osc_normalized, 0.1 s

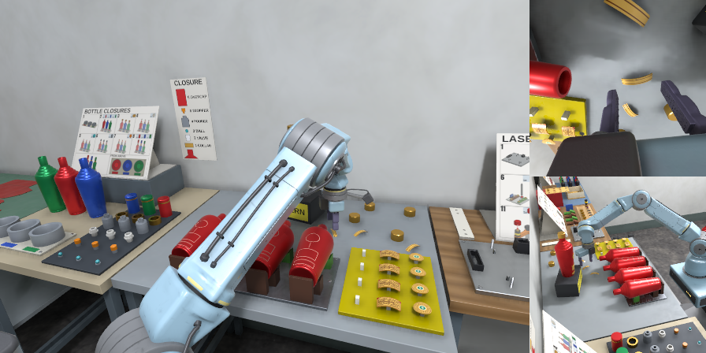R 648 -187 36, -1 0 -100, 93 37 -1, 54. Base. Camera -189 -294 500, 88 33 -34, 32 -94 -8

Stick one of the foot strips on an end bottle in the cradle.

[0.007, 0.000, -0.024, 0.000, 0.000, 0.000, -0.50, 0.000, 0.000, 0.000]
